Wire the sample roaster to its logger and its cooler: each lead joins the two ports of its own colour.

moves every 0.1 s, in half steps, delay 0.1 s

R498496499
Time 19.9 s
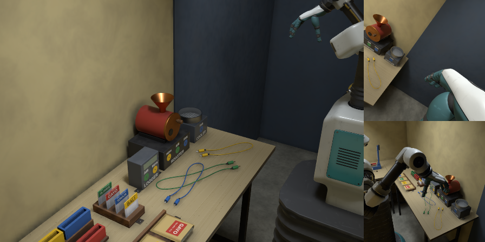C528 R635613645500600500415500553096t515488623i521606624m504606625r487607622l472604602e693618587

B501503505
B502511518
B504523536
B505533552
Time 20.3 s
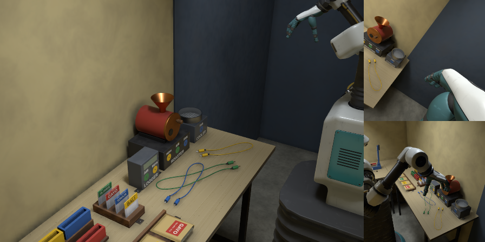C528 R629613644499600500414500551096t515488623i521606624m504606625r487607622l472604602e690617586

B506540562
B507544568
B507544568
B506538561
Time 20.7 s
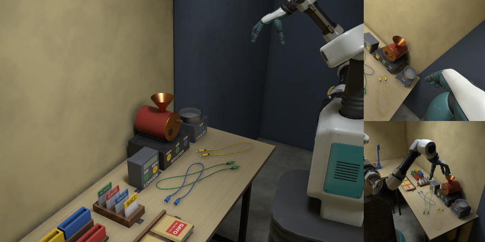C528 R587613627500600500406500534096t515488623i521606624m504606625r487607622l472604602e661617584

B504530550
B503520533
B501509514
hold
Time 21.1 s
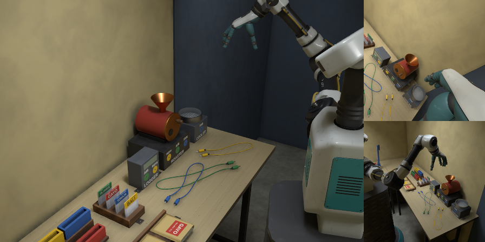C528 R561613613500600500402500522096t515488623i521606624m504606625r487607622l472604602e637617578

hold
R501498496
hold
hold
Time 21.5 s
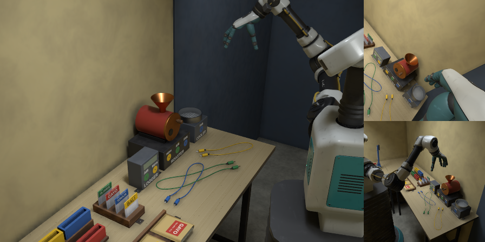C528 R563613614500600499402500522096t515488623i521606624m504606625r487607622l472604602e636618578

hold
hold
hold
hold
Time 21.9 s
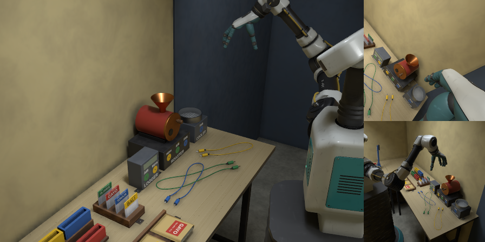C528 R562613613500600500402500522096t515488623i521606624m504606625r487607622l472604602e636618578

Ri499500500m500493500r500499500
Ri497500500m500467494r500480501l501492504
Ri495500500m501445473r501448487l503463506
Ri495500500m502449457r502437457l507439486
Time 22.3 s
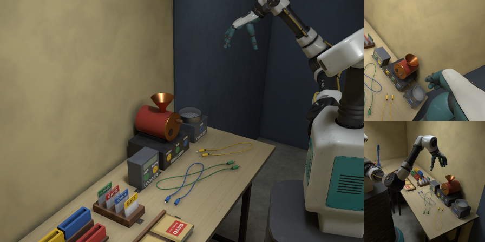C528 R562613613500600500402500522092t515488623i519606624m504584623r487594623l472599605e636618578

R499496496m502472461r502458447l506447460
Rr502486461l505473456
Rm500497492r501499487l501496474
Rm500500494r500500498l500500491
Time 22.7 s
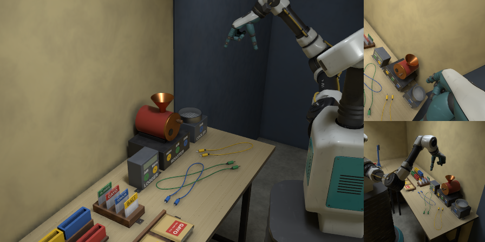C528 R562613613500600500403500522071t515488623i515605624m506544579r490540569l479538567e636618578

Rr500500498
Rl500500498
Rl500500498
Rr500500498
Rl500500498
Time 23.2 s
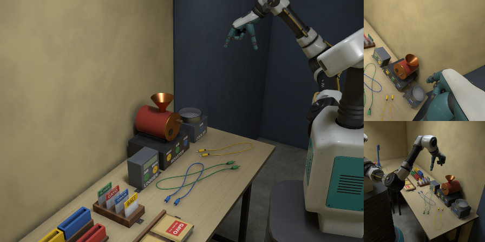C528 R562613613500600500402500522072t515488623i515605624m506544574r490540567l479538561e636618578

hold
Rl500501499
Rt500501501i500498501
R495502497499502498500t500512501i500483499
R489512499499504496500
R480528497499506490500t500513501i500487495
R470546498498510486500i501487483
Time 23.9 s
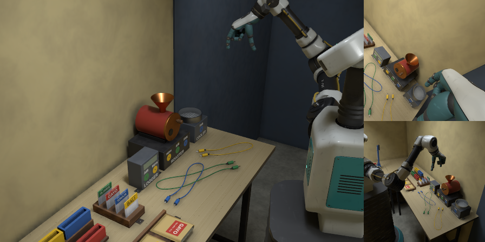C528 R562614613501600499403501524056t515496625i515590624m506544574r490540566l478539560e635619578

R464566498498514480500t500504497i501489485
R455586496498518478500t500506493i501490489
R455598494499522475500t500511485i501491497e458556512
R458608491501524475500t501511484i501493500e455564511
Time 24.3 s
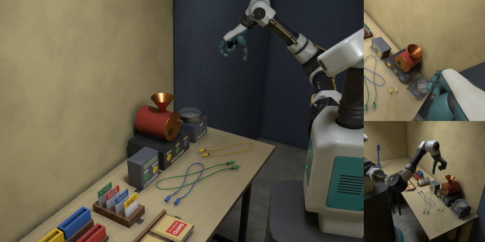C528 R556628613514599497406514532039t515506623i516576608m506544574r490540566l478539560e630623580

R462610490502524479500t501510488e474534505
R468612489503524480500t501509495i500496500e494520502
R475610486504524484500t501511499e498506501
R479610485505524488500t500503499i501496498r500501500l501500499e492526500
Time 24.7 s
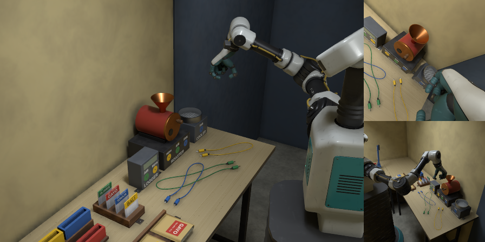C528 R548651612529596493417528548022t516519607i517569608m506544574r490540566l478539560e625631581

R481612485506524492500t500510496i502488494m500500497r500501498l501500498e481564499
R482614487505526496500t500501500i500500501m500500501r500501500l501500500e489564497
R484614488504528501500t500501501m500500501r500500501l500500501e501548496
R491614490506528505500t501502500i500499501m500500501r500500501l500499500e507530496
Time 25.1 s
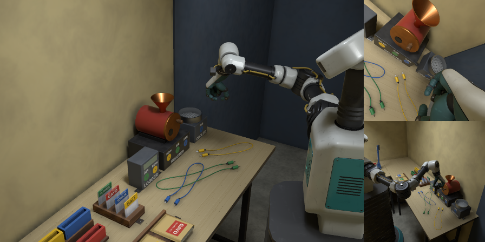C528 R544675610534594490429532562008t517529605i519560605m506543572r490541565l479539559e623640581

R491612492507530510500t501500501i500502501m500500501l500499500e517518493
R493614496507530517500e517532493
R488606503507532525500i499503501e519542488
R487606506506534534500l500501500e525562485
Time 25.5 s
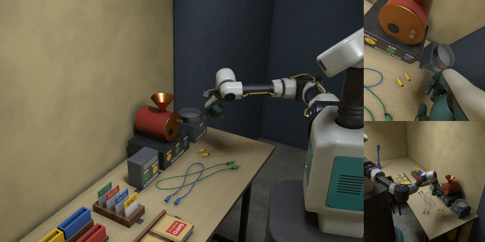C528 R542698609526596488442525577011t518528606i518565608m506543574r490540566l479538559e625645580

R487602512503534541500e530562481
R486592517501530548500
R488578518500526550500
R492566515496520551500
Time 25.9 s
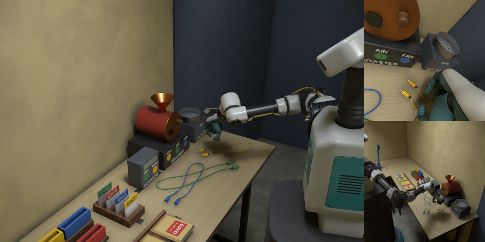C528 R539720611497599488456509589012t518528607i517566608m506543575r490540566l479539559e631657577

R498552509492514546500
R503540503492508538500
R506526498494504529500
R505516496493502519500
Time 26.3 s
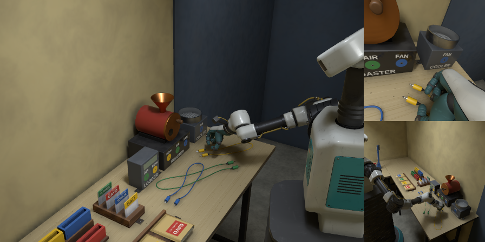C528 R537732613465593486465501594012t518528607i517566608m506543575r490540566l479539559e637664572

R503506497496500509500
R501500498499500504500
hold
hold
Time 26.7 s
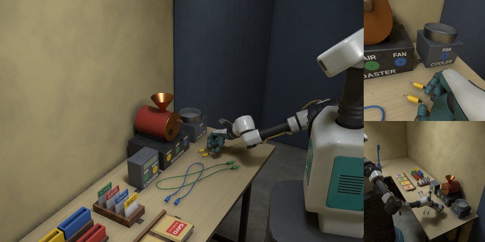C528 R537734613456588484465500594012t518528607i517566608m506543575r490540566l479539559e639666571

R499496498
hold
hold
R495502497
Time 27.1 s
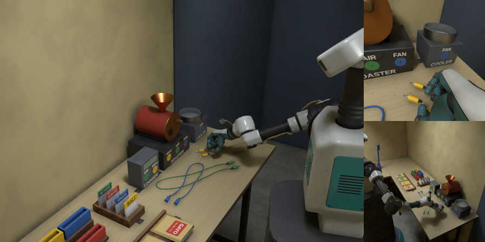C528 R537734613456588484465500594012t518528607i517566608m506543575r490540566l479539559e639666571

R486508496
R479518492
R474526489
R479530492
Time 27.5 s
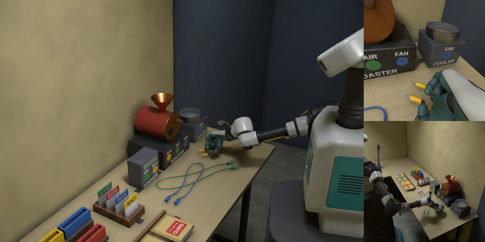C528 R535737613456588484465500594012t518528607i517566608m506543575r490540566l479539559e638674567

R486526494
R495518497500500500500
R499508498
hold
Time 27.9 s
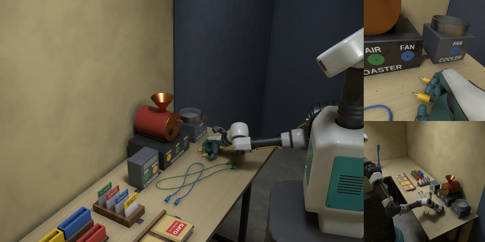C528 R532743611456588484465500594012t518528607i517566608m506543575r490540566l479539559e634685561

Rt499500500m500500499
hold
R501500498
hold
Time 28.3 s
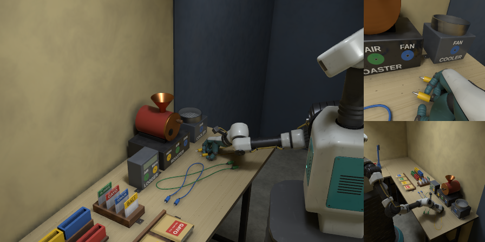C528 R532743612456588484465500594012t518528607i517566608m506543574r490540566l479539559e633685561

Rt499500500i500501500
hold
Rt499505500i500495500
R502498499m500500501
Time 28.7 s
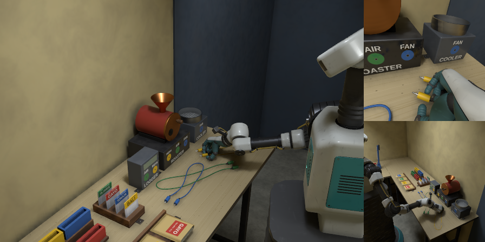C528 R532743611456588484465500594012t518528606i517566608m506543574r490540566l479539559e633685561

R500496500
Rt500502500i501495500
R499498498i501495500
R501500498t500498500i501495500
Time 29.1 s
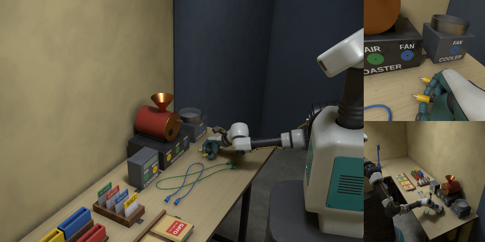C528 R532743612456588483465500594004t517533606i518561608m506543574r490540566l479539559e633685561

Rt500499499i500499499
Rt500504498i500496497m500500498r500500498l500500498
R499500498t501508496i501494495m500500497r500500497
R499500498t501508496i501493496m500500497l501500497
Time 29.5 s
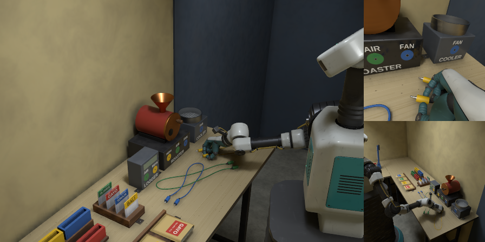C528 R532743612456588484465500594003t518532606i518558607m506543574r490540565l479539559e634685561

Rt501509497i502492497m500500497r500500497
R499496498t500505499i501494499m500500497r500500497l501501498
R499490496t500506498i501494498m500500497l500500498
R496482495t500507497i501493497m500500497r500500497l500500498
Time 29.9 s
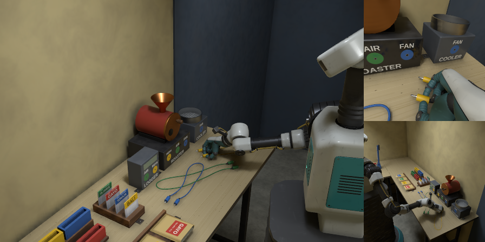C528 R532743612456588484465500594001t518534606i519557607m506543570r490540562l479540556e633685561

R493464490498506501500t500504498i500495498m500500497l500500498
R486448479494514500500t500502499i500497499m500500497r500501497l500501498
R474436462490522501500m500500497l500501498
R464434446488530501500i501497498m500501498
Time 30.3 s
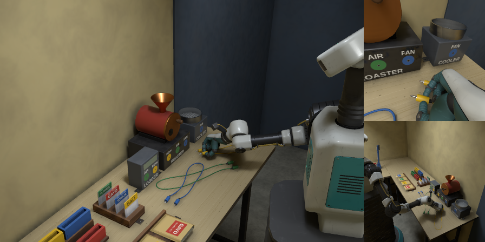C528 R531737610455588484469502595002t518534606i518558608m506543566r491541559l479540553e634681563

R453446432485536500500t500503498i501496498r499501499l500501499
R442462421485540500500t500504498i501495497m500501499
R435480411484540501500t500505497i501494497r499501499
R431492403484538501500r500501499
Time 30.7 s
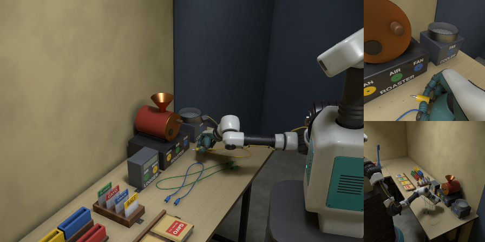C528 R521726598451586487493511599002t518534606i519558608m506544564r490542557l478541552e624693556

R430498400483538499500t501506497i501493497
R433500403485538498500i501494497r500501499l500500499
R434504407485540500500t501504498m500500499
R435512412484540501500t500502499i500497499
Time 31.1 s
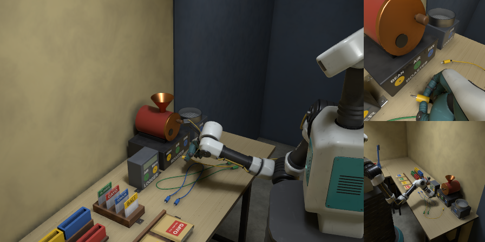C528 R507725579448585491520522595002t518534606i518558608m506545563r490543556l478542551e597709529

R437520426485536500500m500500501r500500501l501500501
R441522446487530499500m500500501
R447520467490524501500i501496498
R459512487494514502500m500500501
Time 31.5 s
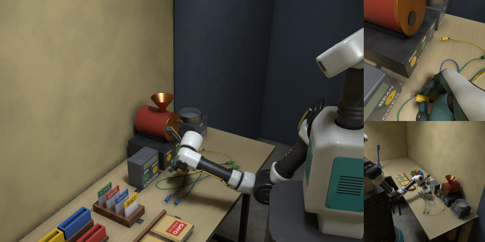C528 R493730564446584496544532584002t518534606i518558608m506545563r490543557l478542551e577707511

R473508499498506501500
R483502505
hold
R498496501
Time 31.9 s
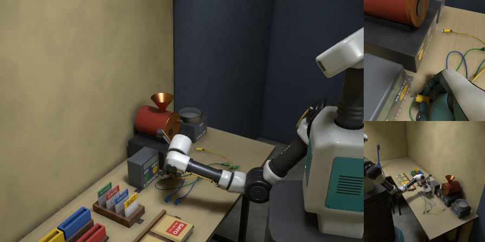C528 R486732563446584498549534580002t518534606i519558608m506545564r490543557l479542552e571704510

hold
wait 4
R503494497
R503492495
hold
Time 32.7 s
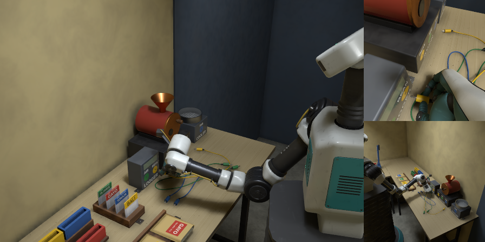C528 R486732564445584498549534580002t518534606i519558608m506545564r490543557l479542552e571703511

hold
hold
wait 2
R496496501497508497500
R492494502496516493500
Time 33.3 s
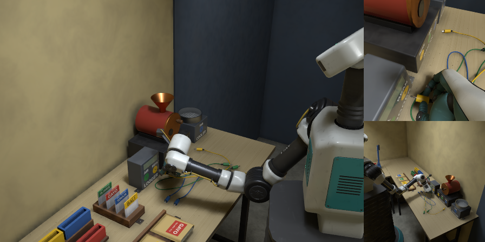C528 R486732563445584498549534580002t518534606i519558608m506545564r490543557l479542552e571703510

R491494505496516493500
R490496503496512495500
R493496504
R494496502
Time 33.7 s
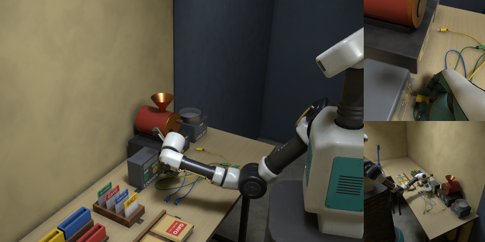C528 R484732565449586500558534574002t518534606i519558608m506545564r490543557l479542552e565700511

R496496501
R496496501
hold
hold
